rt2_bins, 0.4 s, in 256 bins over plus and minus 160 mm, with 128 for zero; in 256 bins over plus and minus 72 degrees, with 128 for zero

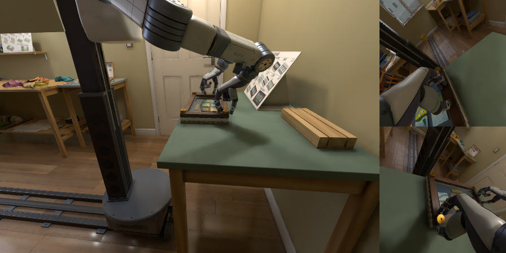R 480 -240 862, 0 0 -100, -68 74 0, 34, tips 15 22 125, 24 71 126, 6 72 125, -10 40 66, -21 39 60. L 470 112 860, 0 0 -100, 98 -21 0, 35, tips 15 -20 124, 24 -73 125, 6 -68 125, -10 -40 66, -21 -39 60. Base. Camera 302 -887 1078, 4 92 -40, 100 -6 -3

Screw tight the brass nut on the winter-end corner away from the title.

0 128 128 128 128 128 128 192 128 132 128 128 123 128 128 124 128 128 128 128 128 128 128 128 128 128 128 128 128 201 128 126 128 128 130 128 128 127 128 128 128 128 128 128 128 128 128 128
